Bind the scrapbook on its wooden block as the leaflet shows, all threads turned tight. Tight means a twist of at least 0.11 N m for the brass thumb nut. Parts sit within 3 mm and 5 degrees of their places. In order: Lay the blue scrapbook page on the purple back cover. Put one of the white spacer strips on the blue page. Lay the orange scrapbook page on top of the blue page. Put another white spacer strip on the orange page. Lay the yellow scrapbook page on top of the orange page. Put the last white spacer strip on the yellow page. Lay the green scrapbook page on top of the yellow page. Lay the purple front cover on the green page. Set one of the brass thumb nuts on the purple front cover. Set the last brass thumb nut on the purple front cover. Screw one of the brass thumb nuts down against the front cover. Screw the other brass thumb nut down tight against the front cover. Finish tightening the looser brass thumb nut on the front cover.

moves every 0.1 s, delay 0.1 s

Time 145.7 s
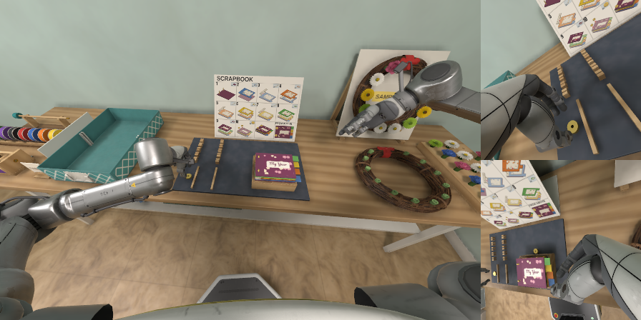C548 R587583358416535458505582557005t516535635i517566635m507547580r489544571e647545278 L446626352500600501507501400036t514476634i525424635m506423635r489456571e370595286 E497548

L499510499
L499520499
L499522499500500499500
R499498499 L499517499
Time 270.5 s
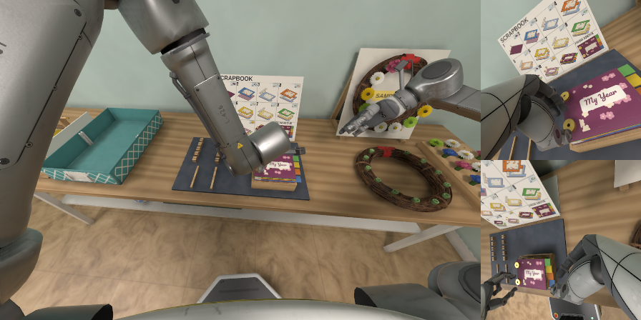C548 R587582358416535458505582557005t516535635i517566635m507547580r489544571e646545278 L517612346501600501521501402032t515473634i525425636m507425635r489457571e466490313 E497548

L500511497499456501500e517537515
L501508496499466501500
L502504496500483501500
L501500498500495500500
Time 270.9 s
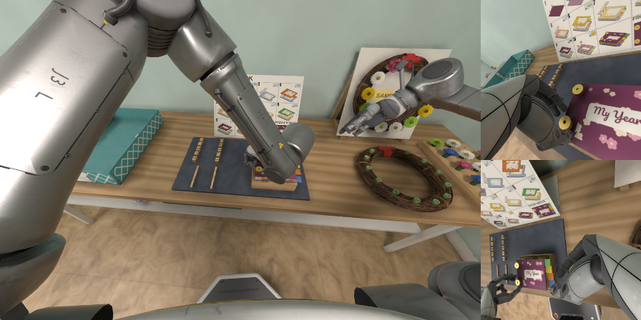C548 R587582358416535458505582557005t516535635i517566635m507547580r489544571e646545278 L517615345500600501569500428032t515473634i525425636m507425635r489457571e471502318 E497548

hold
L499500499
Lt500497500i500504500m500503500
L500501499500501500500t501495500i500505500m500505500
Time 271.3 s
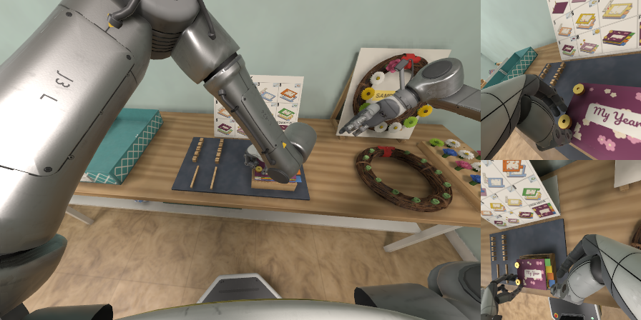C548 R587582358416535458505582557005t516535635i517566635m507547580r489544571e646545278 L517615345500600500570500429032t515473634i525425636m507425635r489457571e472503319 E497548

Li500505500
Lt501496500i500505500m500505500
L498499500500501500500i500505500m500505500
L498499500500502500500t500501500i500506500m500505500
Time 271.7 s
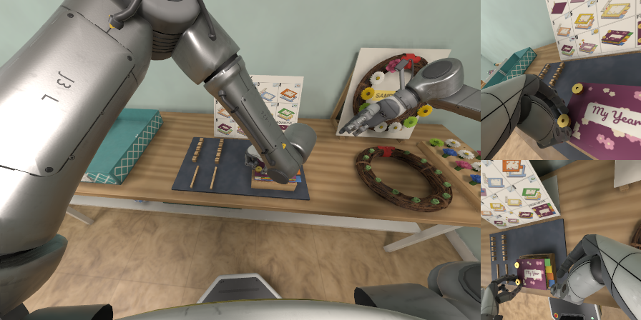C548 R587582358416535458505582557005t516535635i517566635m507547580r489544571e646545278 L517616345500600500570500428022t515469634i525432636m507431635r489457571e472503319 E497548

L499500499500505500500i500506500m500505500
L499500499500511500500t500498500i500501500m500501500
L500500499500524500500t501489498i499503498m500503498r500500499e478505510
L500500499500540499500t502481495i499506497m499506497r500500497
